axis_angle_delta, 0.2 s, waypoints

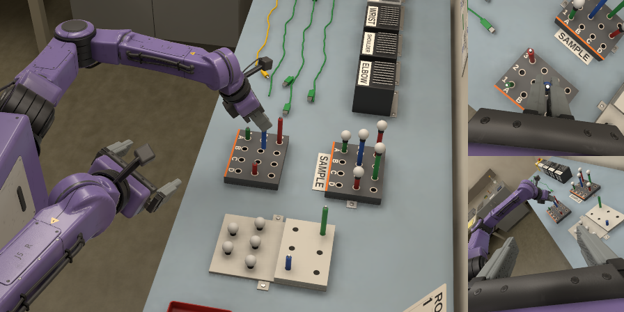R 370 69 411, 20 88 -44, 85 -38 -37, 94. L 503 541 133, 44 24 -86, 48 -88 0, 11. Camera 656 -788 1264, -12 72 -68, 99 16 0

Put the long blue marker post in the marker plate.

right position: 0.0 -0.1 0.0
left position: -0.9 1.9 -1.6; rotation: 0.40 0.07 0.91 1.1; gripper: 0.0
